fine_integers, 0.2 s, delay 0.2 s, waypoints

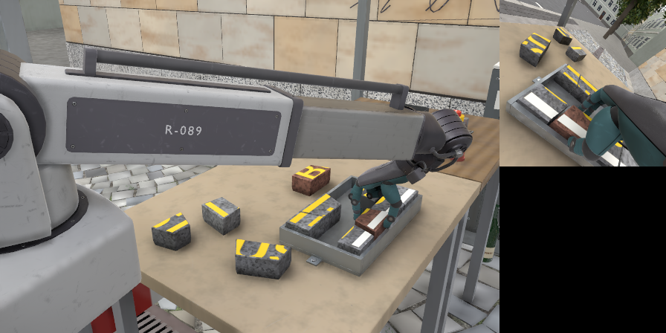R 609 -273 62, 1 0 -100, 12 99 0, 45, tips 16 16 122, 25 76 123, 7 76 123, -8 28 64, -17 31 57. Base. Camera -190 -474 533, 78 48 -41, 52 -86 -2
60888,-27283,6184,1904,31294,34,4508,1565,1578,12211,2456,7563,12305,681,7609,12283,-823,2840,6424,-1728,3129,5674,0,0,0

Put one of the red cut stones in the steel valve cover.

60780,-27397,5389,1910,31291,22,3080,1887,4882,11108,2249,5760,11983,585,5767,11687,-780,2834,6415,-1649,3095,5820,-3,2,2
